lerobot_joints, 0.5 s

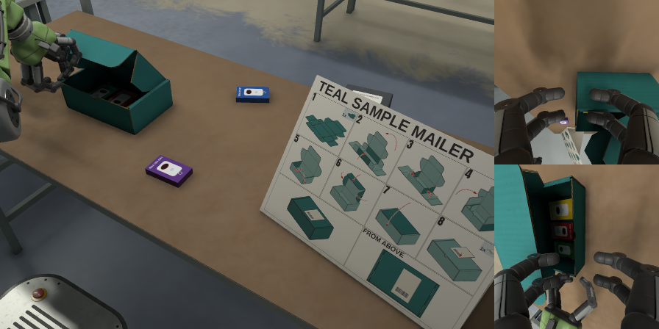R joints -49 -33 55 87 125 111 9, 391 31 935, 44 0 -90, -90 -1 -44, 45, tips 18 -30 130, 18 31 131, -18 32 130, -18 -32 131. L joints 11 -20 46 66 74 -119 -147, 432 127 850, 2 -55 -84, 100 2 1, 32, tips 18 24 130, 18 -24 130, -18 -24 131, -18 23 129. Torso joints 792. Base. Camera -188 -825 1494, 64 39 -67, 52 -85 0
{"right_j1.pos": -48.6, "right_j2.pos": -33.4, "right_j3.pos": 55.2, "right_j4.pos": 87.2, "right_j5.pos": 124.7, "right_j6.pos": 110.6, "right_j7.pos": 8.8, "right_grip.pos": 36, "right_thumb_x.pos": 18.5, "right_thumb_y.pos": -30.1, "right_thumb_z.pos": 129.8, "right_index_x.pos": 18.4, "right_index_y.pos": 31.1, "right_index_z.pos": 131.0, "right_middle_x.pos": -18.4, "right_middle_y.pos": 31.8, "right_middle_z.pos": 130.4, "right_ring_x.pos": -18.4, "right_ring_y.pos": -31.9, "right_ring_z.pos": 130.6, "left_j1.pos": 10.9, "left_j2.pos": -19.9, "left_j3.pos": 45.6, "left_j4.pos": 66.5, "left_j5.pos": 73.5, "left_j6.pos": -119.2, "left_j7.pos": -147.0, "left_grip.pos": 25, "left_thumb_x.pos": 18.3, "left_thumb_y.pos": 24.2, "left_thumb_z.pos": 130.4, "left_index_x.pos": 18.4, "left_index_y.pos": -23.9, "left_index_z.pos": 130.5, "left_middle_x.pos": -18.4, "left_middle_y.pos": -24.0, "left_middle_z.pos": 130.5, "left_ring_x.pos": -18.4, "left_ring_y.pos": 22.7, "left_ring_z.pos": 129.1, "t1.pos": 791.8, "forward.pos": 0.0, "left.pos": 0.0, "turn_left.pos": 0.0}

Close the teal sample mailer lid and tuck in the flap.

{"right_j1.pos": -45.5, "right_j2.pos": -26.5, "right_j3.pos": 44.1, "right_j4.pos": 82.4, "right_j5.pos": 130.3, "right_j6.pos": 91.8, "right_j7.pos": 18.0, "right_grip.pos": 38, "right_thumb_x.pos": 18.5, "right_thumb_y.pos": -33.1, "right_thumb_z.pos": 131.8, "right_index_x.pos": 18.4, "right_index_y.pos": 31.2, "right_index_z.pos": 130.9, "right_middle_x.pos": -18.4, "right_middle_y.pos": 31.7, "right_middle_z.pos": 131.2, "right_ring_x.pos": -18.4, "right_ring_y.pos": -32.0, "right_ring_z.pos": 130.6, "left_j1.pos": 10.8, "left_j2.pos": -19.5, "left_j3.pos": 45.2, "left_j4.pos": 65.8, "left_j5.pos": 73.1, "left_j6.pos": -119.2, "left_j7.pos": -146.9, "left_grip.pos": 25, "left_thumb_x.pos": 18.5, "left_thumb_y.pos": 23.9, "left_thumb_z.pos": 130.2, "left_index_x.pos": 18.4, "left_index_y.pos": -23.9, "left_index_z.pos": 130.4, "left_middle_x.pos": -18.4, "left_middle_y.pos": -23.6, "left_middle_z.pos": 130.3, "left_ring_x.pos": -18.4, "left_ring_y.pos": 28.4, "left_ring_z.pos": 135.1, "t1.pos": 791.4, "forward.pos": 0.1, "left.pos": 0.0, "turn_left.pos": 0.0}
